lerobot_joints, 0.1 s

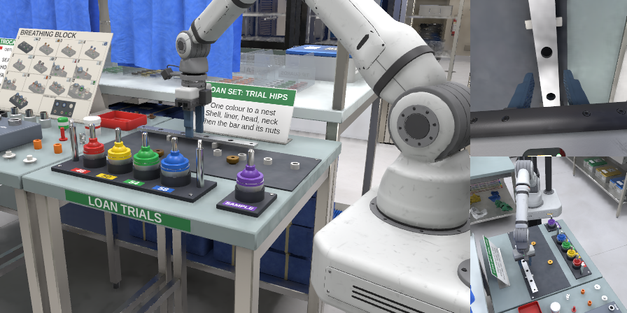R joints 11 45 81 0 54 -22, 679 -120 34, 0 0 -100, 19 -98 0, 42. Torso joints 421. Camera -105 752 359, 57 -76 -32, -80 -60 2
{"j1.pos": 10.9, "j2.pos": 44.8, "j3.pos": 81.3, "j4.pos": -0.3, "j5.pos": 53.9, "j6.pos": -21.8, "grip.pos": 38, "t1.pos": 420.8}

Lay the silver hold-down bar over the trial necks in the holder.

{"j1.pos": 11.0, "j2.pos": 45.4, "j3.pos": 81.5, "j4.pos": 0.2, "j5.pos": 53.0, "j6.pos": -22.2, "grip.pos": 38, "t1.pos": 420.9}
